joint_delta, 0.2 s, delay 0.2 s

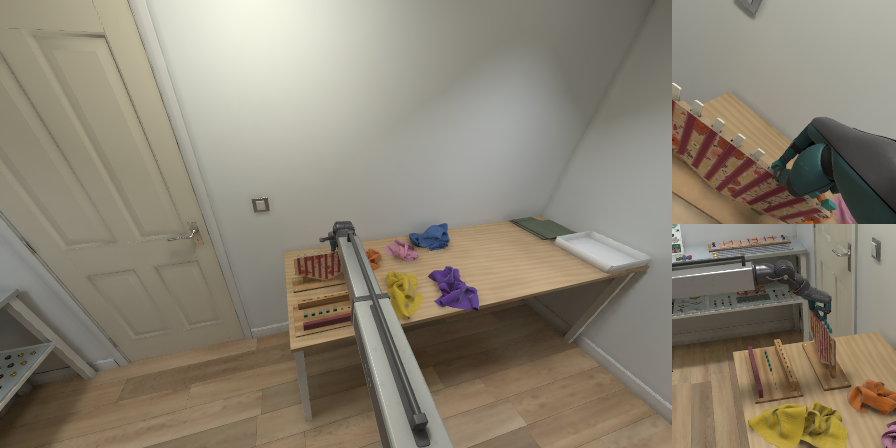R joints 5 91 253 3 -50 -5, 906 -44 1019, 8 0 -100, 100 -1 8, 0, tips 15 44 122, 16 59 122, 7 33 71, -8 29 64, -17 31 57. Torso joints 691. Base. Camera 40 150 1694, 83 -20 -51, -23 -97 0

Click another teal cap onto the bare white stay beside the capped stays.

R500502499499498501500t500499500i499501500m500499500r500500501l501500501 B500500500
